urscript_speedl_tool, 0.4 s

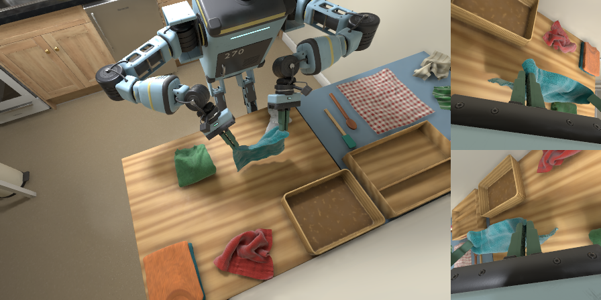R -1 661 372, 55 69 -47, -83 44 -33, 5. L 180 659 440, 2 73 -68, -88 -31 -36, 5. Base. Camera 1704, -4 88 47, 100 5 0

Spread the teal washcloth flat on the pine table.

speedl(in_tool([0.000, -0.001, -0.001, -0.02, 0.00, -0.01]), a=5) # right
rq_move(242) # right
speedl(in_tool([0.000, 0.000, 0.000, 0.00, 0.00, 0.00]), a=5) # left
rq_move(240) # left
set_base([0.000, 0.000, 0.000])
